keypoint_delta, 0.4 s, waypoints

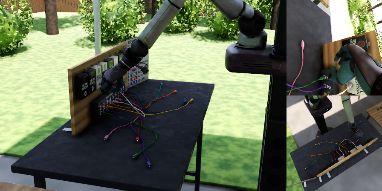R -146 475 1497, -22 92 31, -81 0 -58, 8, tips 18 31 107, 18 64 108, 6 43 74, -10 41 66, -21 39 60. Base. Camera 645, 0 31 95, 100 0 0

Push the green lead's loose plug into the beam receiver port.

R471547470556515446538515465t500499500i500500500m500500500r500500500l500500500 B500500500
